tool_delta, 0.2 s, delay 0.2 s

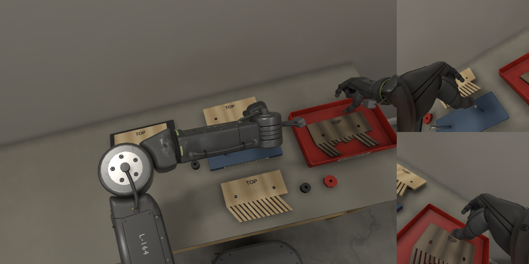R 342 670 394, -21 98 -5, -19 1 98, 27, tips 13 12 105, 13 67 105, 5 37 62, -9 34 55, -18 33 50. L 114 669 342, 22 97 5, 24 -1 -97, 27, tips 13 -12 104, 13 -66 106, 5 -37 62, -9 -34 55, -18 -33 50. Base. Camera 814, -10 90 43, 99 11 0

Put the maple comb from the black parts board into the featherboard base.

R614520528499508500499t500500500i500500500m500500500r500499500l501500500 L387473477500507500499t500500500i501500500m500500500r500500500l501500500 B500500500
